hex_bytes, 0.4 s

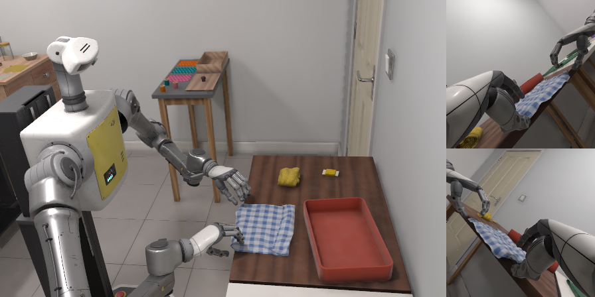R -44 873 1006, 61 72 32, 64 -69 34, 41, tips 14 22 134, 25 79 135, 7 80 135, -11 80 132. L -13 873 1239, 49 72 -49, -51 69 51, 41, tips 14 -22 134, 25 -80 136, 6 -79 135, -11 -80 131. Base. Camera 1681, -4 47 88, 100 8 0

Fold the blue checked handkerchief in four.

7C177F9728498058039AD8008008008008008008008008008008008007D78989647B77FE7FF99F800800800800800800800800800800800800800800800
